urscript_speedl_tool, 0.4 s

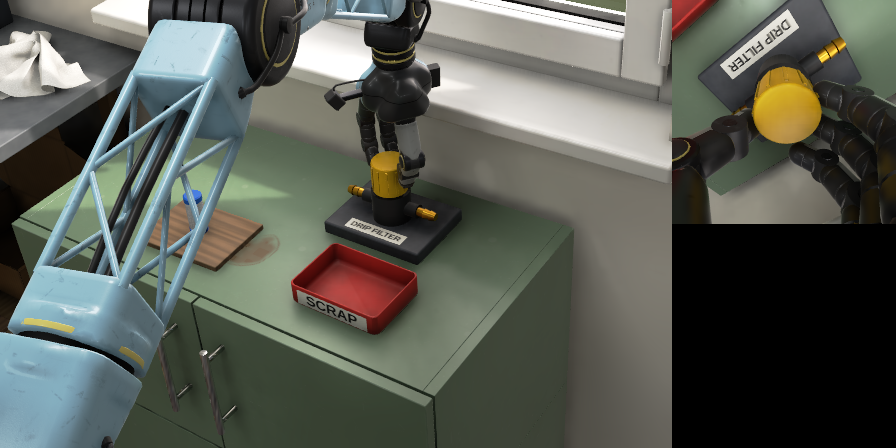R 10 899 1337, -1 100 5, -27 -5 96, 38, tips 0 -30 175, 30 31 178, 0 31 178, -30 16 174. Camera 1815, -6 60 80, 100 9 0

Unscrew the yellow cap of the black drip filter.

speedl(in_tool([0.005, 0.023, 0.000, -0.02, 0.10, -1.70]), a=5)
rq_move(216)
set_thumb([0.000, 0.000, 0.000])
set_index([0.000, 0.000, 0.000])
set_middle([0.000, 0.000, 0.000])
set_ring([0.000, 0.000, 0.000])
